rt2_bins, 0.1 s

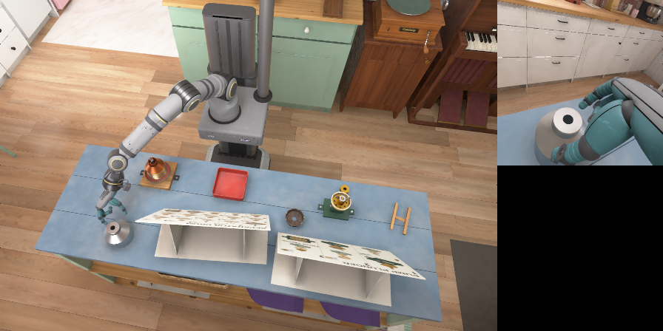R 631 -282 133, 36 30 -88, 64 -77 0, 41, tips 13 3 105, 12 75 105, 5 36 62. Base. Camera 964 264 1203, -50 -9 -86, -16 99 -1

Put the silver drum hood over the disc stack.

0 132 125 124 128 128 128 127 128 128 128 128 128 128 128 128 128 128 128 128
